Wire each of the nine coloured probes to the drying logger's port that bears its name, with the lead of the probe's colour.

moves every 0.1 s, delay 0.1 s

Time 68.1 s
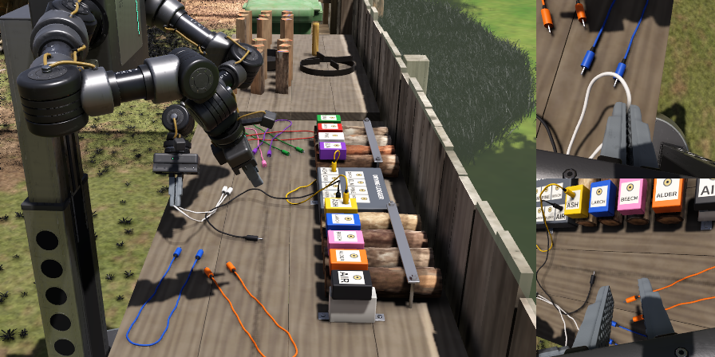C524 R492641560536585539527531409027e411582508 L438686616498583445400500503002e477621705

L494495492499500500500
hold
hold
hold
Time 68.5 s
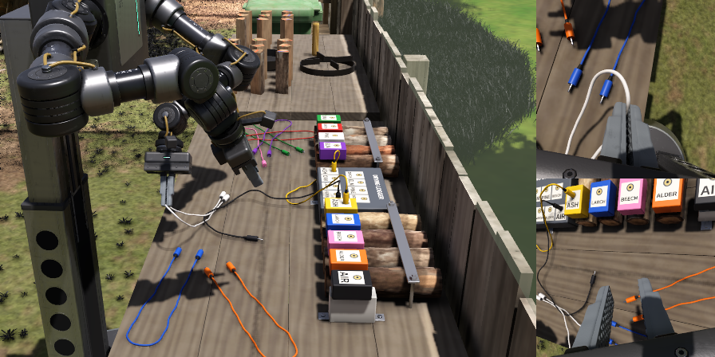C524 R492641560536585539527531409027e411582508 L435684613498583444400500503002e477621702

hold
L499500505
L499501510
L498501519
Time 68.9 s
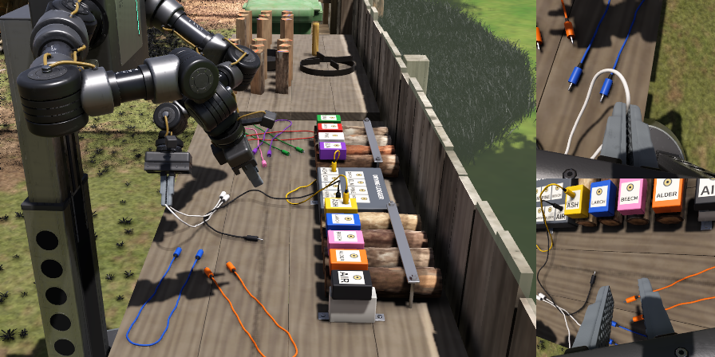C524 R492641560536585539527531409027e411582508 L435684615498583444400500503002e477622704

L497502527
L496503539
L494503548
L493503555
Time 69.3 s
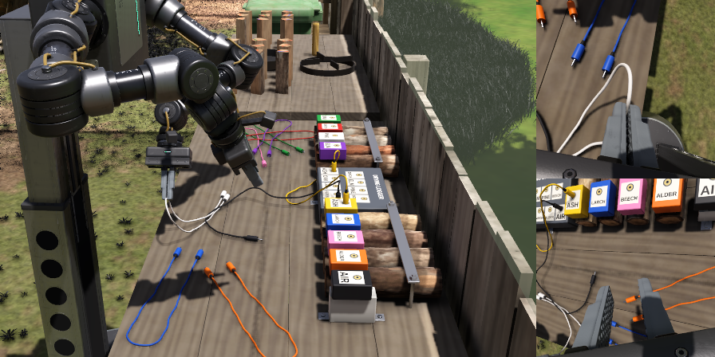C524 R492641560536585539527531409027e411582508 L434685629498583444400500503002e479624716

L493504557
L494504558
L495505558e490508570
L499505558e482506577
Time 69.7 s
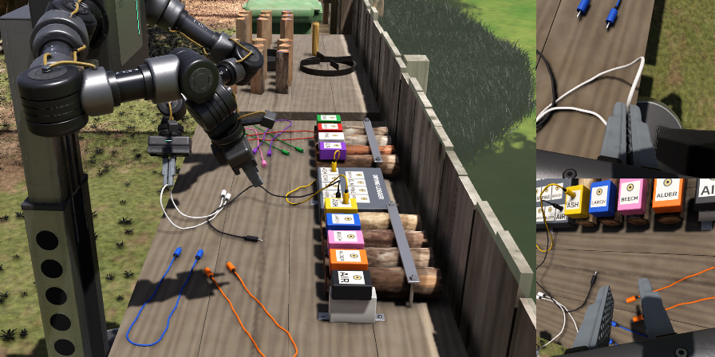C524 R492641560536585539527531409027e411582508 L431687652498583444400500503002e477627741

L502506559e474505583
L504506557e466501584
L505507557e461494581
L506507558e458485577
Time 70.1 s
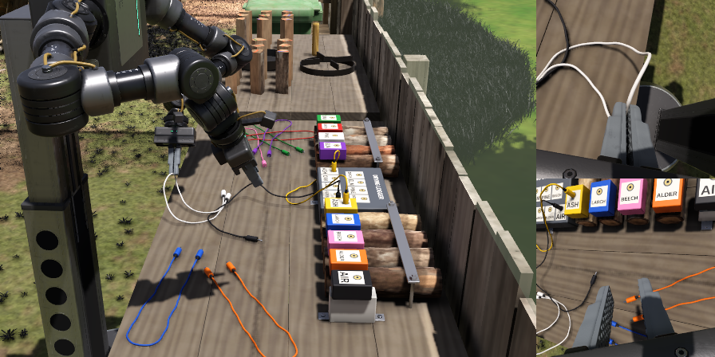C524 R492641560536585539527531409027e411582508 L432689676498583444400500503002e464627774

L507507557e458478570
L507507557e458473562
L506507557e459469555
L506507558e461466548
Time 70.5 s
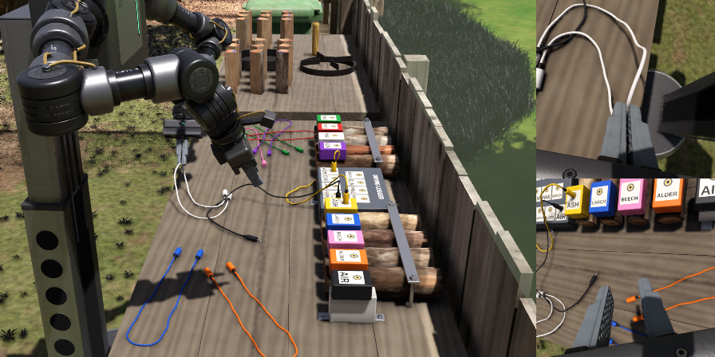C524 R492641560536585539527531409027e411582508 L435692699498583444400500504002e448617800

L506507558e463464541
L506508557e465465534
L506507557e467466528
L506507555e470469523
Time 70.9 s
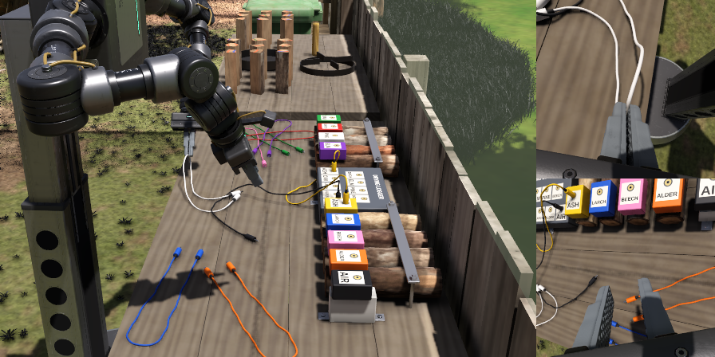C524 R492641560536585539527531409027e411582508 L437695722498582443400500503002e433603815

L506506551e475474517
L504505540e482481511
L503504527
L501502514
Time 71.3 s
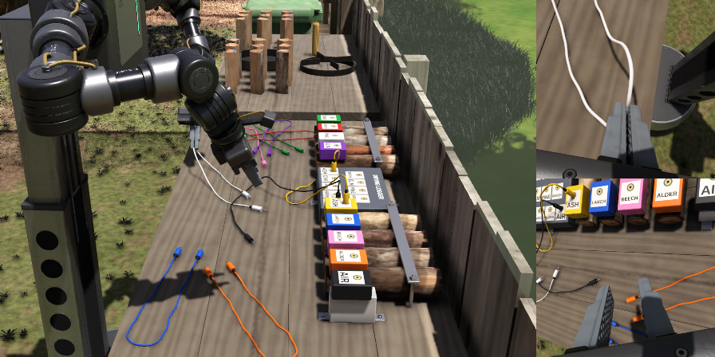C524 R492641560536585539527531409027e411582508 L439697739498582443400500503002e425594820

hold
hold
hold
hold
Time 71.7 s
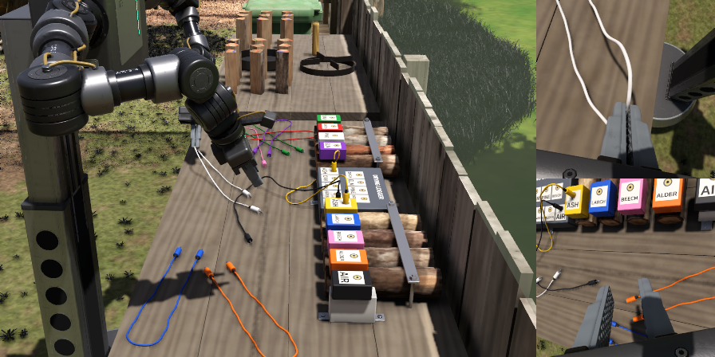C524 R492641560536585539527531409027e411582508 L439697740498583444400500503002e424594820

L500501503
L500503508
L500505516
L500507523501500500500
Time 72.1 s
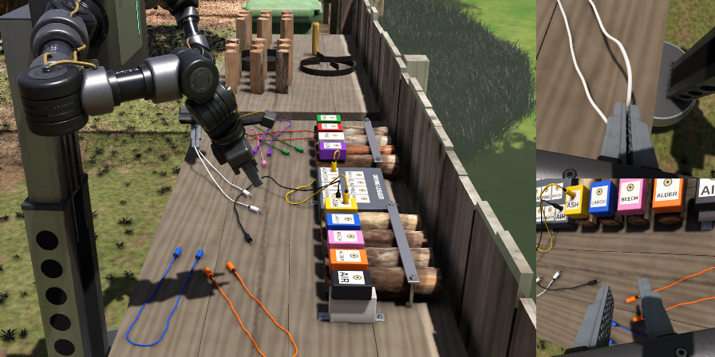C524 R492641560536585539527531409027e411582508 L439698744498583444400500503002e423593820

L499511533507500499500
L499515542514500499500
L500518543518500499500
L500519537519500499500
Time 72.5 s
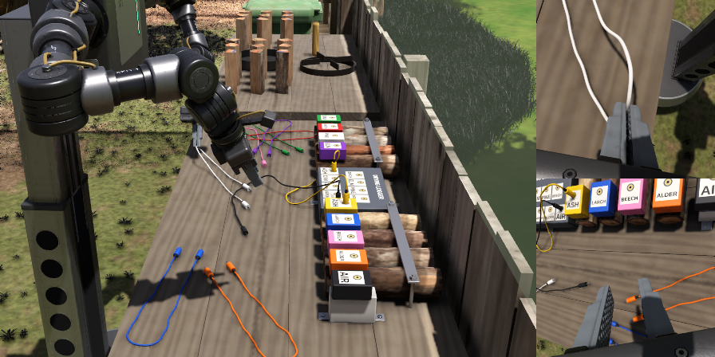C524 R492641560536585539527531409027e411582508 L439704759499590457400500504002e421591822

L500518520515500499500
L500514503509500500525
L500508496
hold
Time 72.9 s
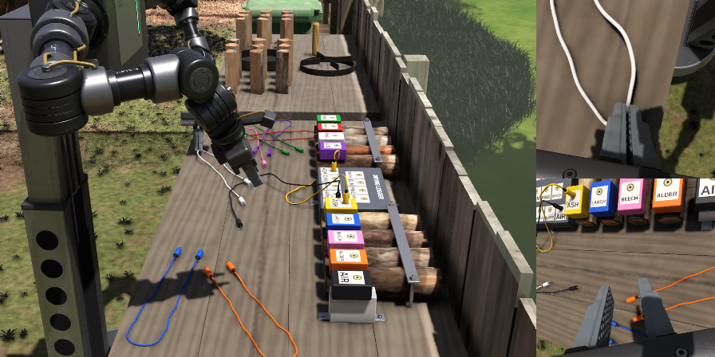C524 R492641560536585539527531409027e411582508 L439709763499595470400500504013e423594820

hold
hold
hold
hold
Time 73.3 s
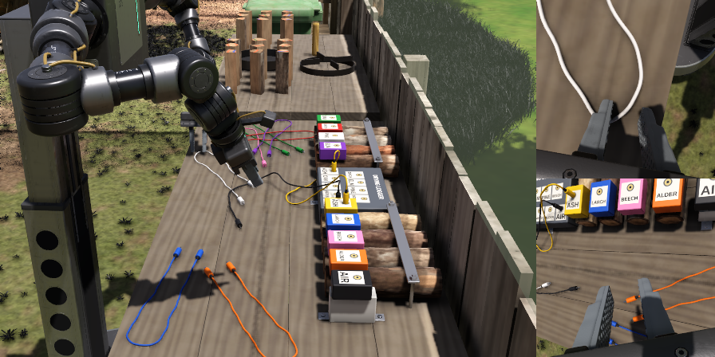C524 R492641560536585539527531409027e411582508 L439709763499595470400500504027e423594820

L500498498
L500495496
L500489494
L500484493
